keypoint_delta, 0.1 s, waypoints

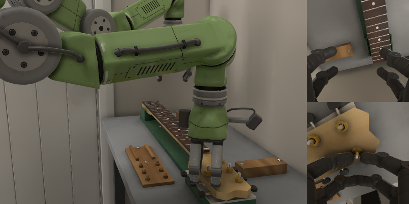R 97 308 621, -1 100 0, -20 0 -98, 7, tips 19 -12 131, 18 11 131, -18 5 129, -18 -5 129. L 61 208 1163, 0 100 0, -100 0 3, 66, tips 19 41 146, 18 -41 146, -18 -41 146, -18 41 146. Base. Camera 1222, 0 24 97, 100 0 0

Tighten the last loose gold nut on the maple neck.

R503500500500501492499501507t499516488i500475481m500480485r500521484 L500500500496500499505500499t500500500i500499500m500499500r500501500 B501501500
